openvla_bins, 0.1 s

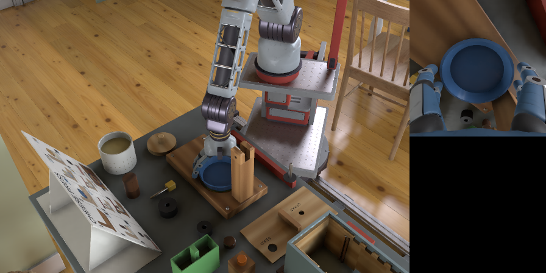R 51 105 1401, 5 73 68, 100 0 -7, 126, tips 19 -80 143, 18 79 144, -18 79 143, -18 -80 143. Base. Camera 1087, -5 -73 -68

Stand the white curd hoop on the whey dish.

119 121 126 128 128 128 255 128 128 128 128 128 128 128 128 128 128 128 128 128 128 128
